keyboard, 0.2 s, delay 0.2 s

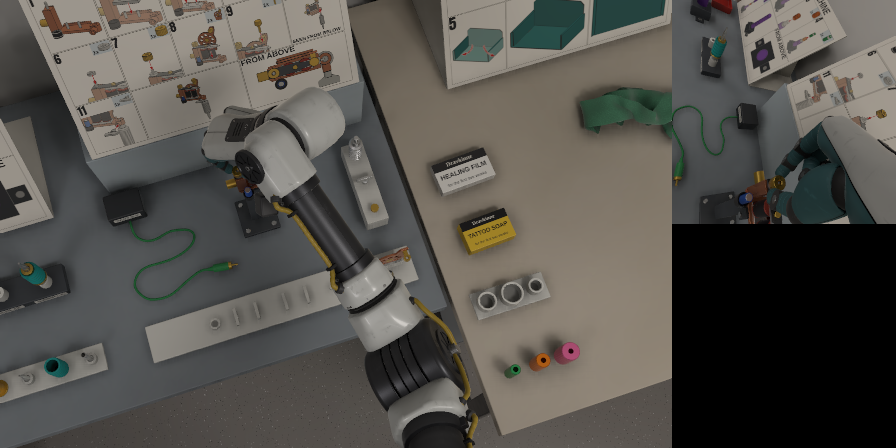R -138 1106 419, 0 100 0, -96 0 30, 4, tips 14 34 125, 16 60 126, 7 45 69, -10 41 63, -22 41 56. Base. Camera 1327, 0 96 29, 100 0 0

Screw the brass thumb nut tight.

> z5 thumb -8 2 0 index 7 -2 0
